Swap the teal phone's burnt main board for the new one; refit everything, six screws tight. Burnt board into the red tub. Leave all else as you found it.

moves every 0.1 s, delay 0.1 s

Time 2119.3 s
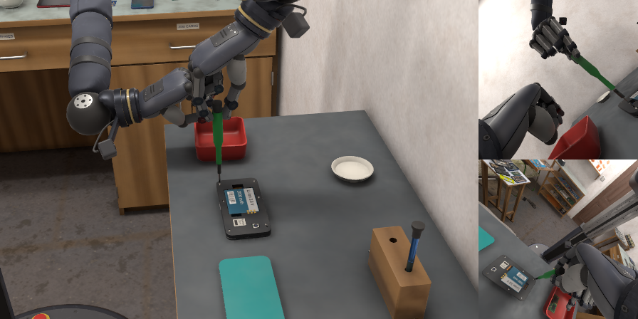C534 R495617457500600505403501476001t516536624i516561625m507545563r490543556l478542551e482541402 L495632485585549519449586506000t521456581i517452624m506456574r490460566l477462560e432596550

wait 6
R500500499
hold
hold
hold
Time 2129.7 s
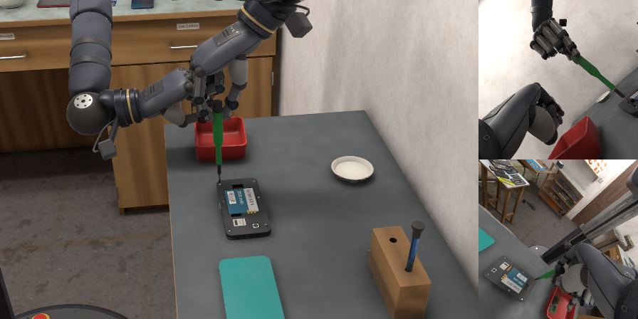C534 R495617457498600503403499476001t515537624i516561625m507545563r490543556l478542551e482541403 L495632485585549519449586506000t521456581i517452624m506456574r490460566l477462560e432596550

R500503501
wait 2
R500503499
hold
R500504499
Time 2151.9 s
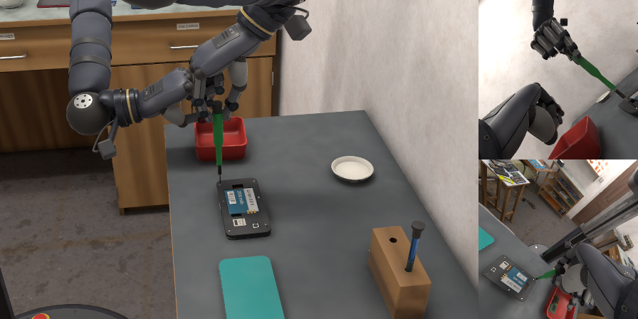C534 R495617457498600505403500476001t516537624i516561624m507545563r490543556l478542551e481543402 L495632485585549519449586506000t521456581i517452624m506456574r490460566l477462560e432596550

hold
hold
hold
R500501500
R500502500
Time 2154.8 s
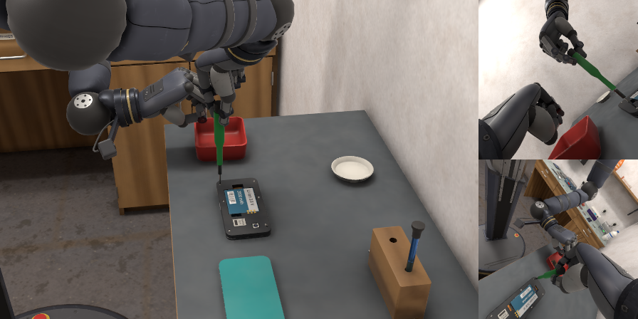C534 R496617456504600503447499585001t515537624i516561624m507545563r490543556l478542551e468546374 L495632485585549519449586506000t521456581i517452624m506456574r490460566l477462560e432596550

R499503498500524500500
R499503499500530500500
R498503499500533500500
R499503499500534500500e490493485
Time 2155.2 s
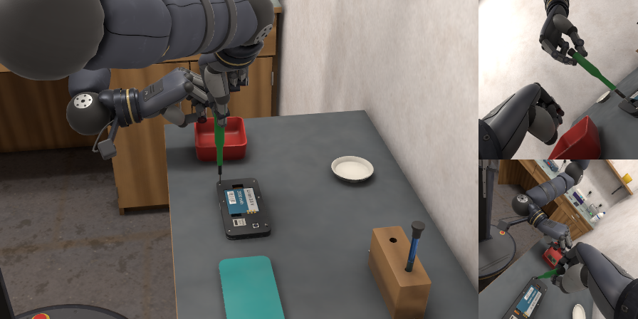C534 R496617456505600501482500598001t515537624i516561624m507545563r490543556l478542551e462545366 L495632485585549519449586506000t521456581i517452624m506456574r490460566l477462560e432596550

R499503499500534501500
R498503499500534501500
R497503500500534500500
R499502500500534499500
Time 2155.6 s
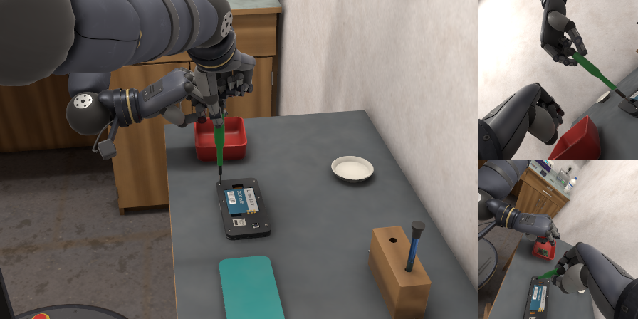C534 R495617455504600499525500597001t514537624i516561624m507545563r490543556l478542551e459545363 L495632485585549519449586506000t521456581i517452624m506456574r490460566l477462560e432596550

R500502500500528500500t504519493i503483494
R500502499500520500500
R500502500500511500500
hold
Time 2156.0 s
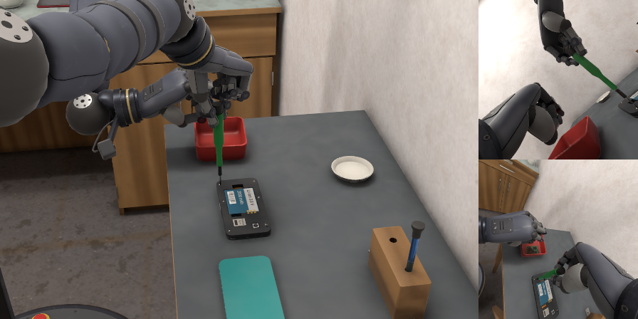C534 R495617455504600498562499578001t515537624i517561625m507545563r490543556l478542551e452555362 L495632485585549519449586506000t521456581i517452624m506456574r490460566l477462560e432596550

R500502500500501500500
hold
hold
R500501499
R500499500
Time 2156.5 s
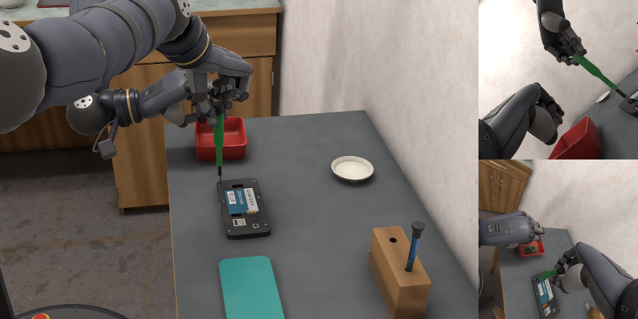C534 R495617455504600498564499577001t515537624i517561625m507545563r490543556l478542551e452555363 L495632485585549519449586506000t521456581i517452624m506456574r490460566l477462560e432596550

R500498500
R500496500500498500500
R500497500500489500500
R499499500500478500500
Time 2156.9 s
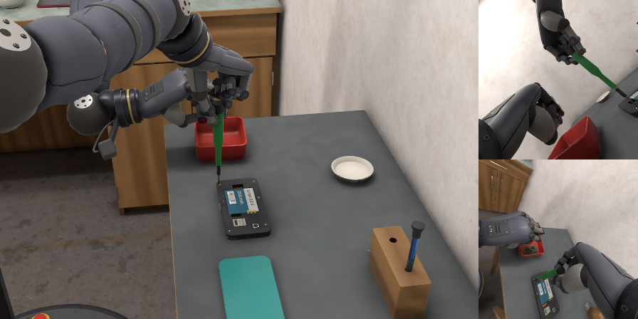C534 R495616455504600498561499579001t515537624i517561625m507545563r490543556l478542551e453553362 L495632485585549519449586506000t521456581i517452624m506456574r490460566l477462560e432596550

R500499500500470500500e517472500
R501499500500468500500t504519493e522467504
R502499500500468500500
R502500500500467500500
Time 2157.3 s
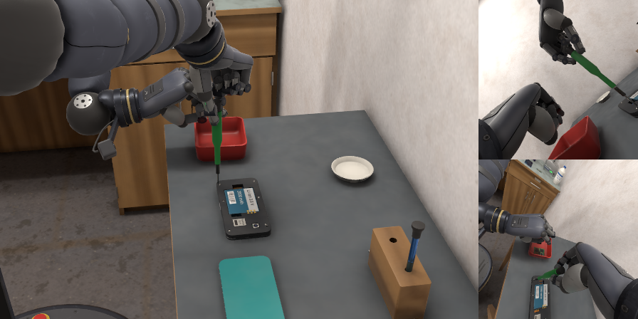C534 R494616455505600499528500596001t515537624i517561625m507545563r490543556l478542551e459544362 L495632485585549519449586506000t521456581i517452624m506456574r490460566l477462560e432596550

R501500500500465500500
R500499500500464500500e506515514
R500499501501461500500
R500500501501453501500
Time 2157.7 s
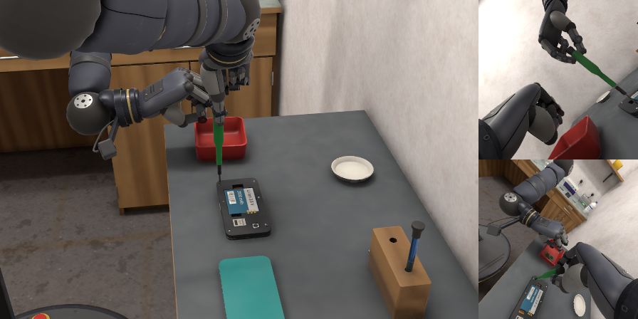C534 R495616455505600501478500598001t516537624i517561625m507545563r490543556l478542551e464542367 L495632485585549519449586506000t521456581i517452624m506456574r490460566l477462560e432596550

R501500502500446500500
R502500502500443500500
R501500502500443500500
R500500502499443500500e523493549
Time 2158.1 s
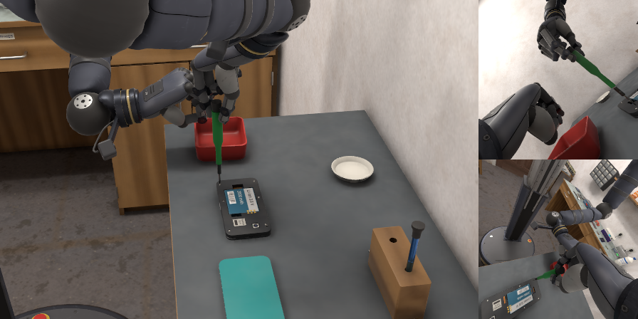C534 R495616456502600505418499557001t516537624i517561625m507545563r490543556l478542551e473546382 L495632485585549519449586506000t521456581i517452624m506456574r490460566l477462560e432596550

R500500501499449499500e520486544
R501499500499460499500
R500500500499473500500
R500501499499487500500
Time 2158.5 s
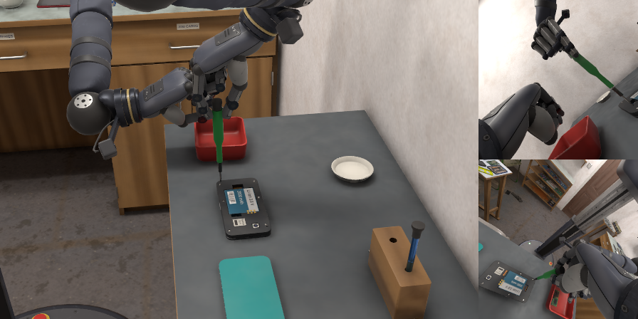C534 R495616457498600506401499487001t516537624i517561625m507545563r490543556l478542551e481542399 L495632485585549519449586506000t521456581i517452624m506456574r490460566l477462560e432596550

R501502499
hold
hold
hold
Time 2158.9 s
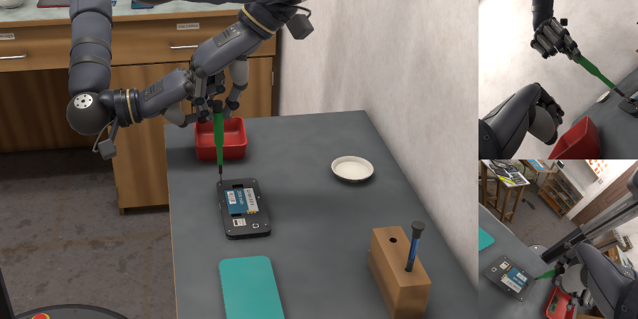C534 R496617456498600505403499476001t516537624i517561625m507545563r490543556l478542551e482542402 L495632485585549519449586506000t521456581i517452624m506456574r490460566l477462560e432596550

R499499500500500501500
R500499500
R500500500501500501500
hold
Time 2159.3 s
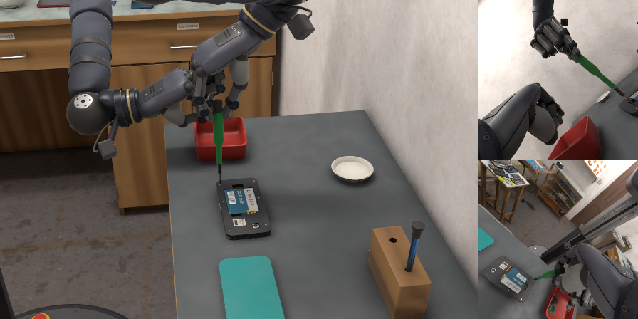C534 R495616456496600505403498476001t516537624i517561625m507545563r490543556l478542551e482543402 L495632485585549519449586506000t521456581i517452624m506456574r490460566l477462560e432596550

hold
hold
R500501500
hold
R499501500
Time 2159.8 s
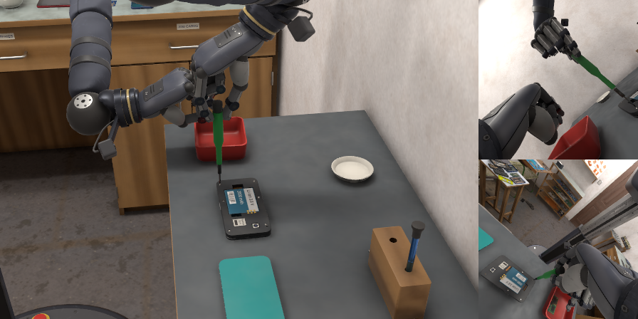C534 R496617456496600506403498476001t516537624i517561625m507545563r490543556l478542551e482543402 L495632485585549519449586506000t521456581i517452624m506456574r490460566l477462560e432596550

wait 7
R500499500
hold
hold
hold
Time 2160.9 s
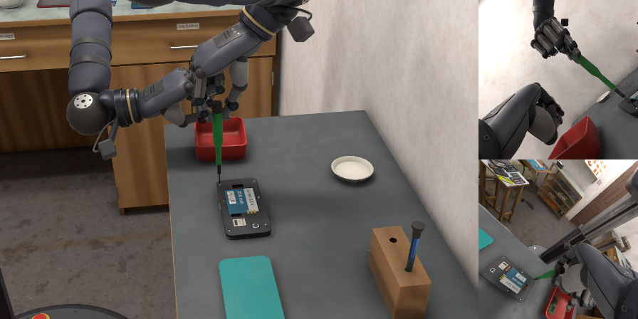C534 R495617456496600506403498476001t516537624i517561625m507545563r490543556l478542551e482543402 L495632485585549519449586506000t521456581i517452624m506456574r490460566l477462560e432596550

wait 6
R500500500
hold
hold
R500500501
hold
R500500500
hold
hold
R500501500
R500502500
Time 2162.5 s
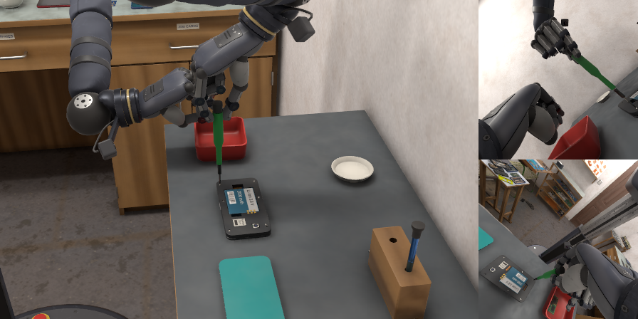C534 R495617456496600506403498476001t516537624i517561625m507545563r490543556l478542551e482543402 L495632485585549519449586506000t521456581i517452624m506456574r490460566l477462560e432596550

R500502500
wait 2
R500500500
R500498500
hold
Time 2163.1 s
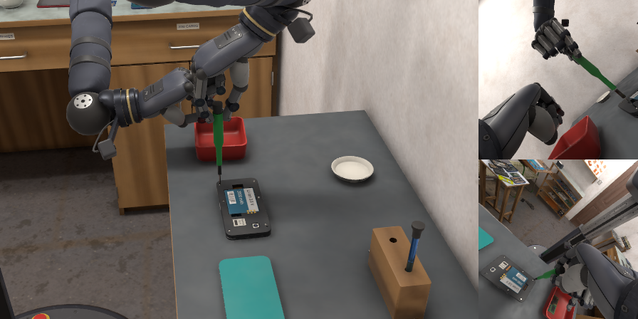C534 R496617457496600506403498476001t516537624i517562625m507545563r490543556l478542551e482543402 L495632485585549519449586506000t521456581i517452624m506456574r490460566l477462560e432596550

hold
hold
R499500500
hold
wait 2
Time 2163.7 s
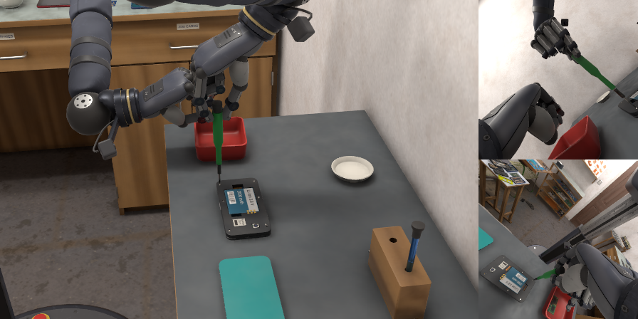C534 R495617456496600506403498476001t516537624i517562625m507545563r490543556l478542551e482543402 L495632485585549519449586506000t521456581i517452624m506456574r490460566l477462560e432596550

R500501500
R500502500
hold
R500501500
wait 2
R500502500
R500503500
hold
R500503500500501500500
